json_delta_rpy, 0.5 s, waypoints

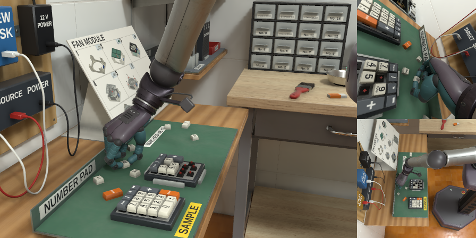R 580 158 12, 15 -4 -99, 30 95 0, 6, tips 18 31 106, 18 60 108, 6 44 71, -10 41 63, -21 39 57. Base. Camera 106 791 398, 44 -83 -33, -88 -47 1

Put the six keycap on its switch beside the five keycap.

{"arm": {"position": {"x": -26.4, "y": -9.9, "z": 45.6}, "rotation": {"roll": 0.0, "pitch": 0.0, "yaw": -35.2}, "grip": 0.03, "thumb": {"thumb_x": -0.1, "thumb_y": 1.5, "thumb_z": -1.1}, "index": {"index_x": 0.0, "index_y": -2.5, "index_z": -1.5}, "middle": {"middle_x": 0.0, "middle_y": 0.0, "middle_z": -1.1}, "ring": {"ring_x": -0.1, "ring_y": 0.0, "ring_z": -0.5}, "little": {"little_x": 0.2, "little_y": 0.0, "little_z": 0.0}}}
